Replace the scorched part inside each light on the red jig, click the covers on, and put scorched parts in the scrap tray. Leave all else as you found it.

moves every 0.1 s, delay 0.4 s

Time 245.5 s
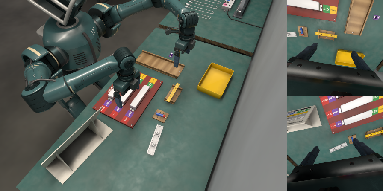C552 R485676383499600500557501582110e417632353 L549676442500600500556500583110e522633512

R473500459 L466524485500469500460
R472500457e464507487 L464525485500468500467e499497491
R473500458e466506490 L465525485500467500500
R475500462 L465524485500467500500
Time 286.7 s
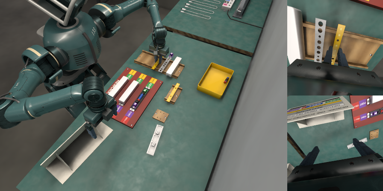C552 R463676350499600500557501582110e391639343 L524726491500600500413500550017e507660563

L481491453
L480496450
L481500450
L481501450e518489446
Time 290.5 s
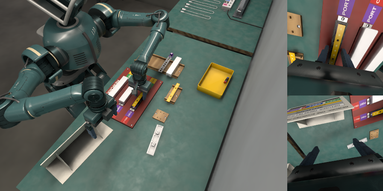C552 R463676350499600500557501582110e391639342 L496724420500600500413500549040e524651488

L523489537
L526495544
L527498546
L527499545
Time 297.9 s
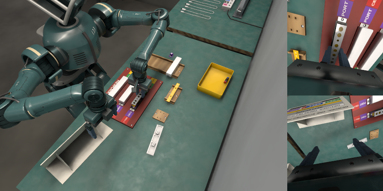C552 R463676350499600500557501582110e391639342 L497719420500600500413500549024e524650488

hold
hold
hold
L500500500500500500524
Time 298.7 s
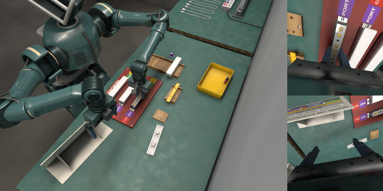C552 R463676350499600500557501582110e391639342 L496723420500600500413500549025e524651488

hold
L500496500
L500489501
L505483505
L512480513
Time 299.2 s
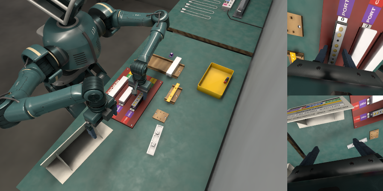C552 R463676350499600500557501582110e391639342 L496723420500600500413500549048e524651488

L520483523
L529490533
L534496538
L535499539e502500546
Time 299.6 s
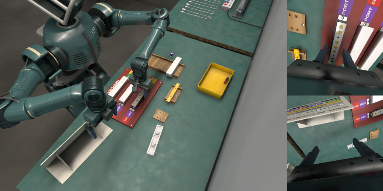C552 R463676350499600500557501582110e391639342 L498717421500600500413500549048e524649489

L535500539e499500544
L535500539
L535500539
L535500539
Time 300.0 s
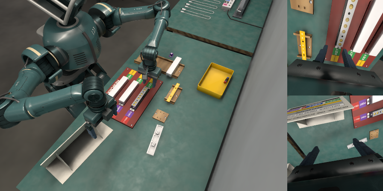C552 R463676350499600500557501582110e391639342 L511714436500600499413500549048e526648506

L535500539
L535500539
L534501538
L532503536e490503524
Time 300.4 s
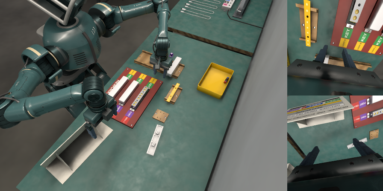C552 R463676350499600500557501582110e391639342 L526713453500600499413500549048e525649525

L526505530
L517507519
L509507510
hold
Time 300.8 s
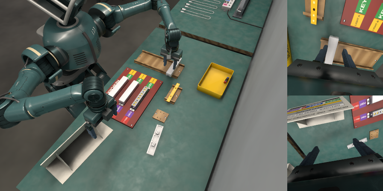C552 R463676350499600500557501582110e391639342 L541714470500600500413500549048e521653540

hold
hold
L500500500
L500501500
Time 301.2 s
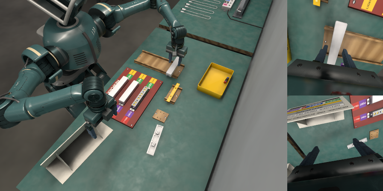C552 R463676350499600500557501582110e391639342 L548716477500600500413500549048e519654546

L500507500
L500514500
L500516500
L499514500
L500508500500501500500
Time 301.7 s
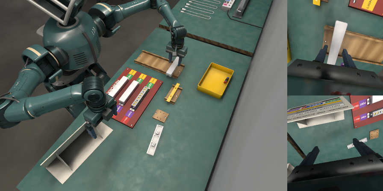C552 R463676350499600500557501582110e391639342 L548717477500600500413500549048e519654546

L500503500
hold
hold
L500500500500500500475
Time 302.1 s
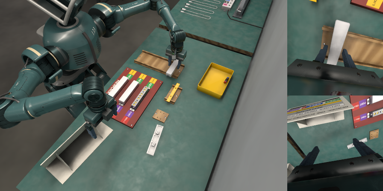C552 R463676350499600500557501582110e391639342 L547723477500600500413500549048e519656545

hold
hold
hold
L500498500
L500492500
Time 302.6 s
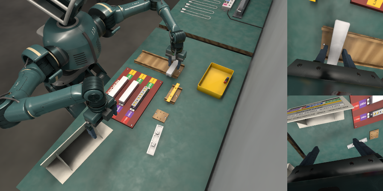C552 R463676350499600500557501582110e391639342 L548724477500600500413500550042e519656545

L499485498
L492480491
L483479481
L474485471
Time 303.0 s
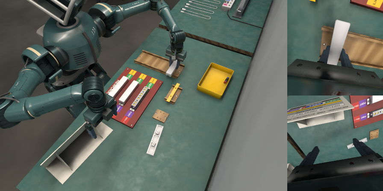C552 R463676350499600500557501582110e391639342 L548723477500600500413500550033e519656545

L469492464e510489473
L466497461
L465499461
L465500461
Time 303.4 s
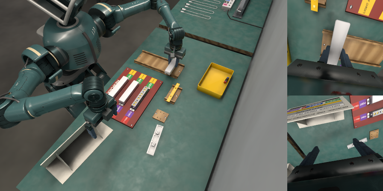C552 R463676350499600500557501582110e391639342 L545717474500600500413500550033e520654544

L465500461
L465500461e505493459
L465500461e503493457
L466500461e500495454
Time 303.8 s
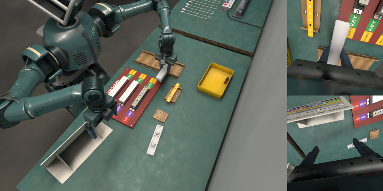C552 R463676350499600500557501582110e391639342 L531713459500600500413500550033e524650531

L466500461e498497455
L467502463e495499456
L470504467e493500459
L479507476
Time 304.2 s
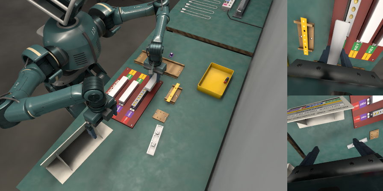C552 R463676350499600500557501582110e391639342 L514713440500600500413500550033e526648513

L487507485
L494505494
L499502499500499500500
hold
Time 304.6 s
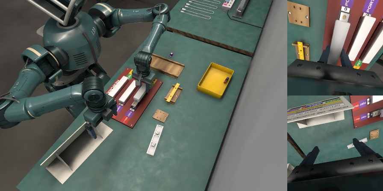C552 R463676350499600500557501582110e391639342 L500714424500600501413500550033e524647493

hold
L500503500
L500506500
L500509500
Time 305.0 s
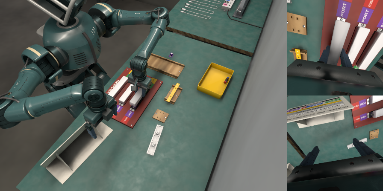C552 R463676350499600500557501582110e391639342 L496717420500600500413500549033e523648488

L500511499
L500510499
L501508500
L501507501
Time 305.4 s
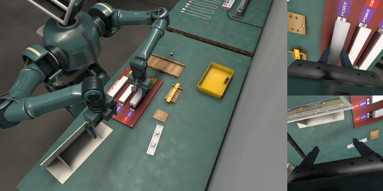C552 R463676350499600500557501582110e391639342 L496718420500600500413500549033e523649488

L500507501
L499507500
L500508500
L500511500
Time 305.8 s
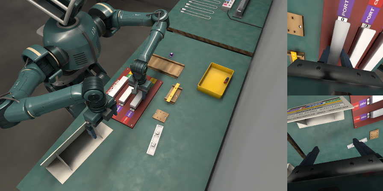C552 R463676350499600500557501582110e391639342 L497722420500600500413500549033e524651487

L500514500
hold
hold
L500509500
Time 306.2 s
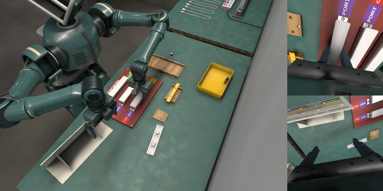C552 R463676350499600500557501582110e391639342 L497724420500600500413500549033e524652487

L501504500
L501501500
L501499500
L500498500
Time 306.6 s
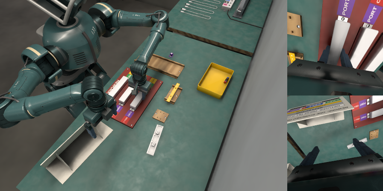C552 R462676350499600500557501582110e391639342 L496724420500600500413500549033e524652487

hold
hold
L500500500
hold
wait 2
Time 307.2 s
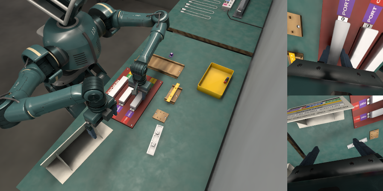C552 R463676350499600500557501582110e391639342 L496724420500600500413500549033e524652487

L500500500500500500515
hold
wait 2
L500497500
L500488500
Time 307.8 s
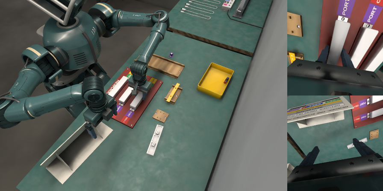C552 R463676350499600500557501582110e391639342 L496724420500600500413500549044e524652487

L498481502
L491478506
L481480510
L469490517
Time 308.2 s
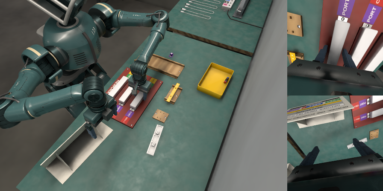C552 R463676350499600500557501582110e391639342 L497723420500600500413500549048e524652488

L466503519
L475516514
L487523508
L494521503500500501500
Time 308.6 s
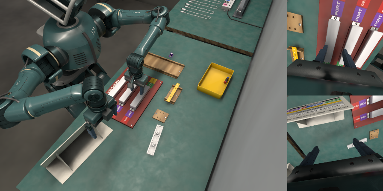C552 R463676350499600500557501582110e391639342 L492715422500600500413500549048e523647489

L498515501
hold
hold
hold
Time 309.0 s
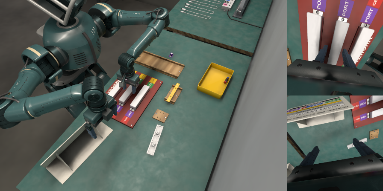C552 R463676350499600500557501582110e391639342 L481721429500600500413500549048e523649488

L501500500500500500475
hold
hold
hold
hold
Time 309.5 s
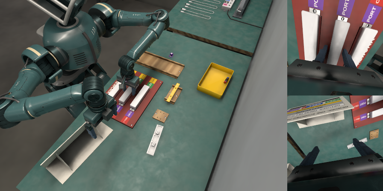C552 R463676350499600500557501582110e391639342 L481723429500600500413500549048e524651488

hold
L500498499
L500493499
L501486500
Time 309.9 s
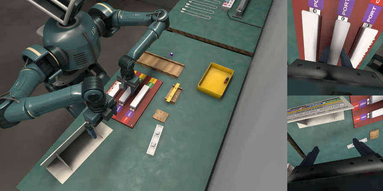C552 R463676350499600500557501582110e391639342 L481724429500600500413500549033e524651488

L502476501e499484506
L507477507
L519485517
L529492526
L536496532
L539498535
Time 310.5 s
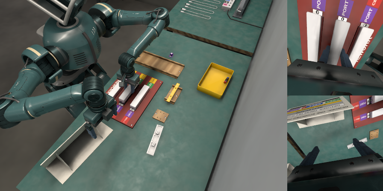C552 R463676350499600500557501582110e391639342 L482718429500600499413500549033e523648489

L540500535
L540500535e496504549
L540500535e493505546
L540500535e491507543
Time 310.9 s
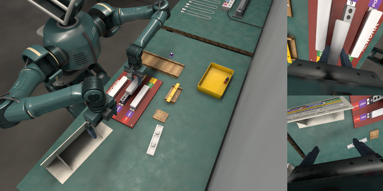C552 R463676350499600500557501582110e391639342 L493713439500600499413500549033e526646505

L541500535e489508539
L540500535e487505537
L540501535
L539502534
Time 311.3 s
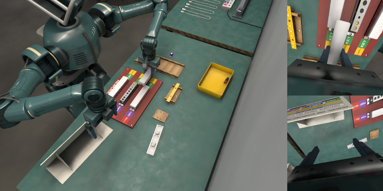C552 R463676350499600500557501582110e391639342 L511713454500600500413500549033e525649527

L537506532
L529511525
L517518515
L507521506
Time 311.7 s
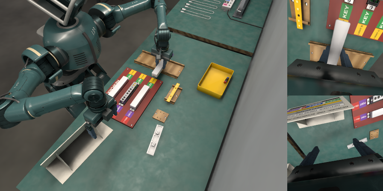C552 R463676350499600500557501582110e391639342 L528714469500600499413500549033e520652544

L501517501
L500510500
hold
hold
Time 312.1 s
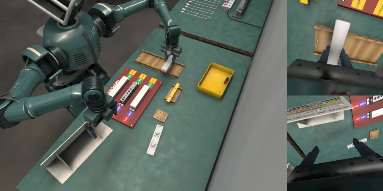C552 R463676350499600500557501582110e391639342 L541718480500600500413500549033e516656551

L500501500500500500510
L500501500500500500507
hold
hold
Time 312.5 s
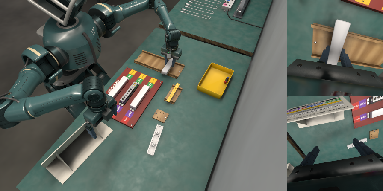C552 R463676350499600500557501582110e391639342 L541723481500600500413500549033e516657550

L500499500
L500493500
L500485499
L495481495
L488480490
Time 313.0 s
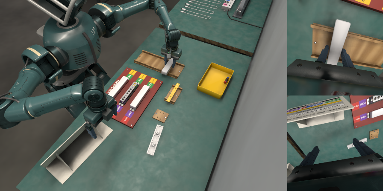C552 R463676350499600500557501582110e391639342 L541724481500600500413500549040e516657550

L477484480e506489487
L467490470
L462496466
L460500465
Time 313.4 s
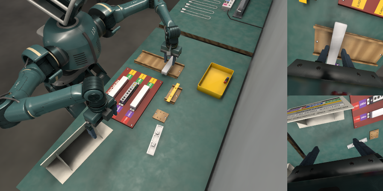C552 R463676350499600500557501582110e391639342 L540718480500600500413500549040e516656551

L459500465
L459500465e511489461
L460500465e510491458
L460500465e508492455
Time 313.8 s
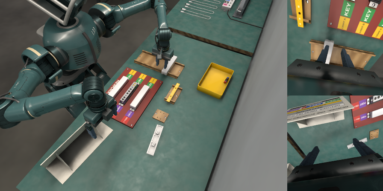C552 R463676350499600500557501582110e391639342 L525713467500600500413500549040e520652543

L460500465
L460500465
L460502465
L461505465
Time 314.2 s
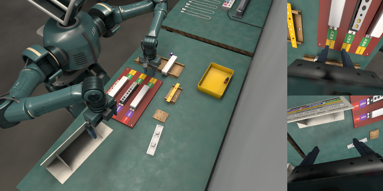C552 R463676350499600500557501582110e391639342 L507713451500600500413500549040e525648526

L468511471
L477517479e493505466
L488519490
L496517497
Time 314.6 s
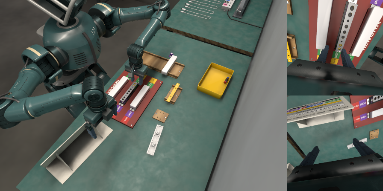C552 R463676350499600500557501582110e391639342 L490714436500600500413500549040e526646503

L499510500
L500504500
hold
hold
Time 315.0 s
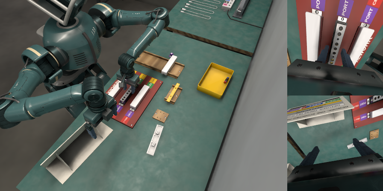C552 R463676350499600500557501582110e391639343 L481721428500600500413500549040e523648488

L501500500500500500478
hold
hold
hold
hold
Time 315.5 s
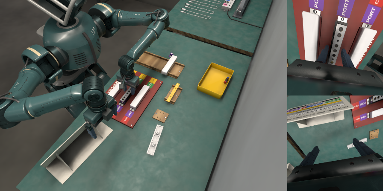C552 R463676350499600500557501582110e391639342 L481723428500600500413500549040e523650488

L500498500
L500497500500500500494
L500497501
L501497501
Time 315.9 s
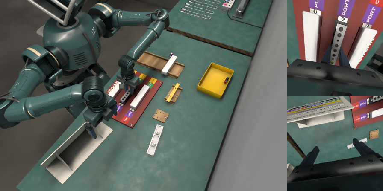C552 R463676350499600500557501582110e391639342 L481723428500600500413500549024e523650488

L501497502
L502498503
L502499504
L502499504
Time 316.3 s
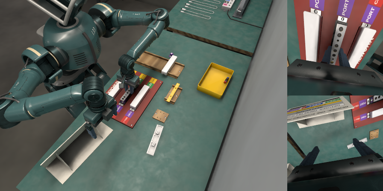C552 R463676350499600500557501582110e391639342 L481722429500600500413500549024e523649488

L506496504
L511492504
L521490502
L530490499
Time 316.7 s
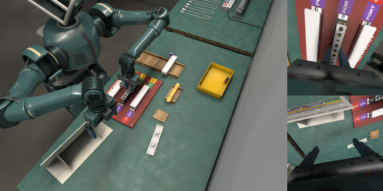C552 R463676350499600500557501582110e391639342 L482721430500600500413500549024e524649490

L524493498
L510497499
hold
hold
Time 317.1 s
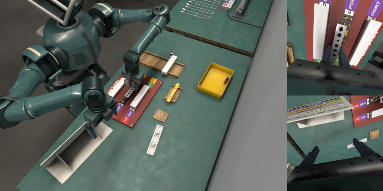C552 R463676350499600500557501582110e391639342 L489718431500600500413500549024e525648494

hold
L500500500
L501498502
L504495506
L509493514
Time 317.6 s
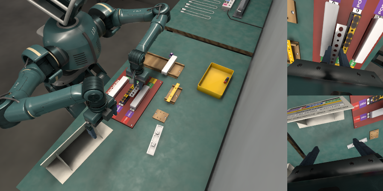C552 R463676350499600500557501582110e391639342 L493716431500600500413500549024e525648497

L516494526
L521496536
L524498541e499500550
L526499543e495501552
L527500543e492505552
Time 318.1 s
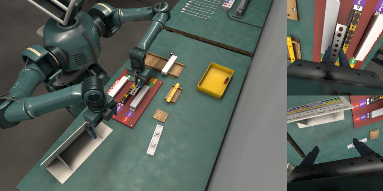C552 R463676350499600500557501582110e391639342 L495715434500600500413500549024e526647501

L526500543
L526500543
L526501543
L527501543
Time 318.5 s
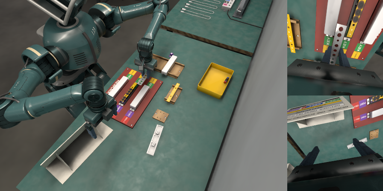C552 R463676350499600500557501582110e391639342 L506713451500600500413500549024e525648522

L526505541
L523512537
L518519530
L511524518
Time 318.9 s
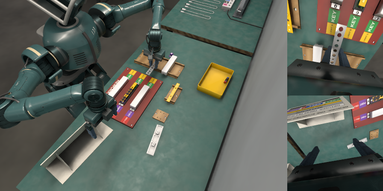C552 R463676350499600500557501582110e391639342 L517714470500600500413500549024e519652544

L505524507
L501517502
L500510500
hold
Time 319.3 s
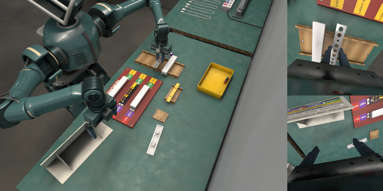C552 R463676350499600500557501582110e391639342 L526717484499600500413500549024e511658559

hold
L500500500500500500510
L500500500500500500508
hold
